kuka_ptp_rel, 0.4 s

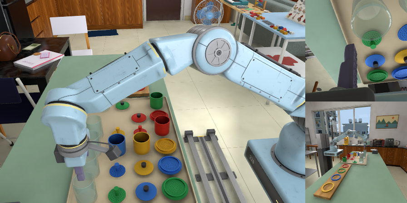R joints 0 54 15 61 -36 79 -8, 715 80 953, 0 0 -100, 0 -100 0, 72. Torso joints 518. Base. Camera 579 504 1428, -8 -84 -54, -100 10 0

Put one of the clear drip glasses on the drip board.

PTP_REL {A1 -0.59, A2 1.44, A3 -0.31, A4 -1.39, A5 -0.02, A6 0.01, A7 0.60}
